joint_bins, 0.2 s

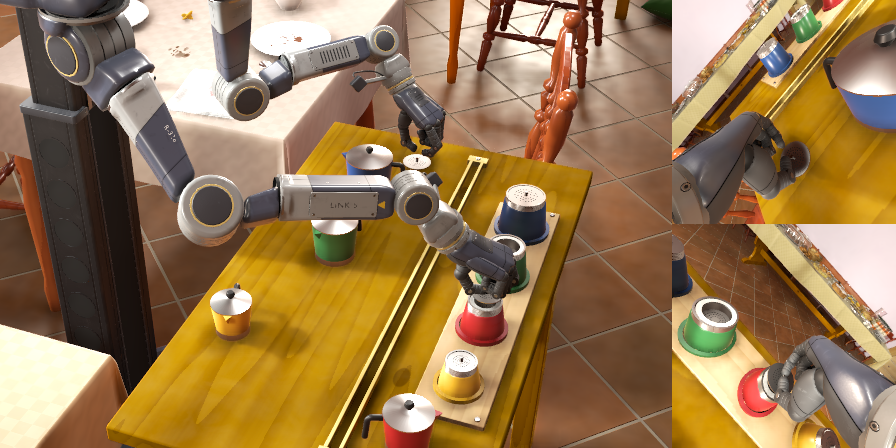R joints 16 53 -64 52 34 -44 17, 675 -78 80, 7 2 -100, 95 30 8, 0, tips 18 37 106, 19 54 108, 6 45 64, -11 42 57, -22 41 51. L joints 44 9 3 84 38 -77 -70, 419 388 18, 6 -2 -100, -94 34 -6, 5, tips 17 -32 106, 18 -62 108, 7 -43 74, -10 -40 66, -21 -39 59. Torso joints 644. Base. Camera 907 -1376 1159, -29 76 -59, 93 36 0

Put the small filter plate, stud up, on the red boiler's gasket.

128 128 128 127 129 129 128 1 128 128 128 128 128 128 128 128 128 128 128 128 128 128 128 128 128 128 128 128 128 128 14 128 128 128 128 128 128 128 128 128 128 128 128 128 128 128 128 128 128 128
